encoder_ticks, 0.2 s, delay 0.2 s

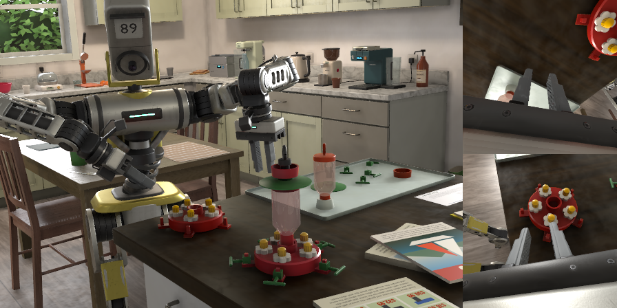R joints 122 51 -127 115 -32 35 -75, 403 -67 118, 3 76 -65, 97 13 20, 31. L joints 114 31 -108 77 -73 96 -15, 514 202 145, -3 11 -99, -84 -54 -4, 25. Torso joints 407. Base. Camera 1742 -346 486, -91 34 -22, 36 93 -5
3440,2625,600,3361,1684,2448,1191,31,3346,2400,823,2919,1220,3141,1876,25,407,0,0,2048

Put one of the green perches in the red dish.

3332,2641,554,3378,1709,2257,1269,31,3400,2602,780,3077,1208,3129,1997,25,407,0,0,2048
